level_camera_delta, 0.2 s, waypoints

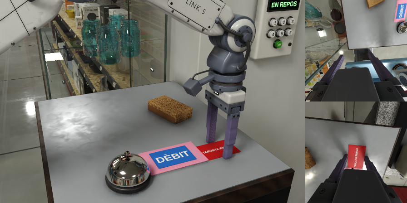R 144 358 544, 0 100 0, 39 0 -92, 53. L -250 81 749, 0 100 0, 39 0 -92, 80. Camera 370, 0 42 91, 100 0 0

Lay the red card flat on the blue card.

R501502500500500500496 L500500500
